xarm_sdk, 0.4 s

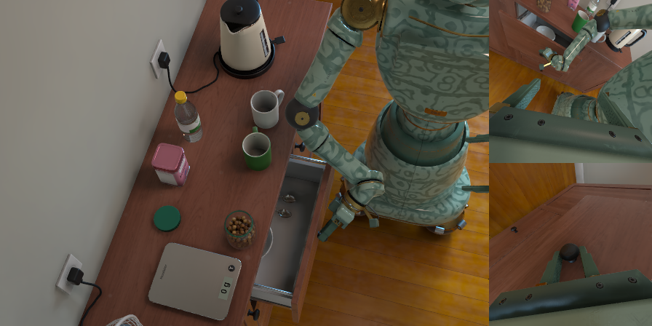R 496 -233 88, 63 -48 -62, 70 0 71, 34. L 358 88 437, -9 -77 -63, -96 -11 27, 110. Camera 1108 -138 1808, -41 -20 -89, -28 96 -9
right.set_servo_cartesian([495.8, -233.3, 88.3, 131.1, 19.7, 69.2])
right.set_gripper_position(262)
left.set_servo_cartesian([358.5, 88.5, 436.7, 157.0, -46.6, -66.1])
left.set_gripper_position(850)

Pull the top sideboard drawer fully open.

right.set_servo_cartesian([497.0, -162.0, 86.0, 131.5, 18.7, 70.5])
right.set_gripper_position(2)
left.set_servo_cartesian([359.1, 89.2, 436.5, 157.0, -46.7, -66.1])
